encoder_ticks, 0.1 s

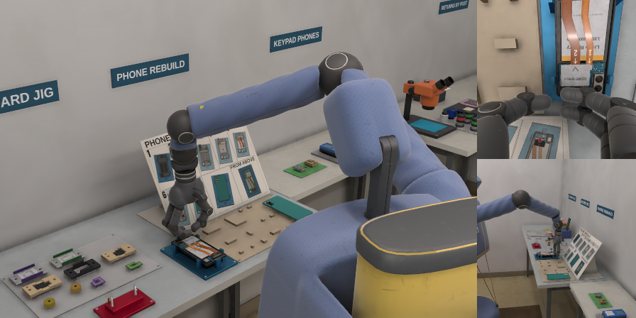R joints 114 4 -118 87 -68 25 65, 794 108 27, 1 -5 -100, -29 96 -5, 12, tips 0 -19 157, 15 15 157, -15 16 159. Torso joints 464. Base. Camera -699 555 935, 85 -34 -40, -37 -93 1
3350,2092,709,3040,1273,2327,2785,12,0,-19,157,15,15,157,-15,16,159,464,0,0,2048

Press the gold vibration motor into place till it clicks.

3343,2091,707,3039,1276,2319,2786,15,0,-19,158,15,18,160,-15,18,160,463,0,0,2048
